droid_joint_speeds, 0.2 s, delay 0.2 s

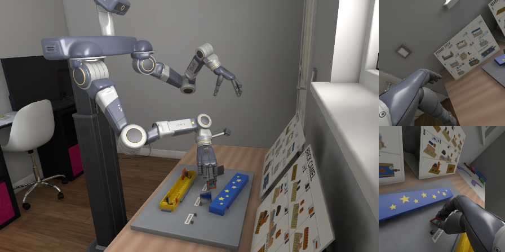R joints 13 42 -69 69 0 -103 110, 528 -152 56, 3 -7 -100, 41 -91 7, 0, tips 15 39 125, 24 52 126, 7 53 126, -10 40 66, -21 39 59. L joints 49 64 -55 107 46 -98 33, 513 235 326, 0 0 -100, -100 0 0, 96, tips 15 12 123, 21 -106 124, 4 -106 125, -13 -107 122, -28 -104 102. Torso joints 623. Base. Camera 769 -1037 579, -33 90 -30, 94 33 -5

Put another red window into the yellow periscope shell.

[0.02, 0.03, 0.02, 0.10, 0.00, -0.10, -0.05, 1.00, 0.000, 0.000, 0.000, 0.000, 0.000, 0.000, 0.000, 0.000, 0.000, 0.000, 0.000, -0.011, 0.005, 0.000, -0.008, 0.00, 0.00, 0.00, 0.00, 0.00, 0.00, 0.00, 0.00, 0.000, 0.000, 0.000, 0.000, 0.000, 0.000, 0.000, 0.000, 0.000, 0.000, 0.000, 0.000, 0.000, 0.000, 0.000, 0.000, 0.000, 0.000, 0.00]
